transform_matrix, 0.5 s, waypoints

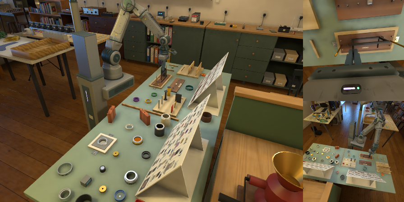R 315 -309 87, 0 -1 -100, -98 -20 0, 4. Base. Camera -871 -1046 680, 68 49 -54, 59 -81 2
matrix: 0.201 -0.980 0.002 0.315 -0.980 -0.201 -0.008 -0.309 0.008 0.000 -1.000 0.087; gripper: 0.004
base: 0.000 0.000 0.000

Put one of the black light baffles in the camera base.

matrix: 0.204 -0.979 0.004 0.316 -0.979 -0.204 -0.006 -0.309 0.007 -0.003 -1.000 0.084; gripper: 0.000
base: 0.000 0.000 0.001
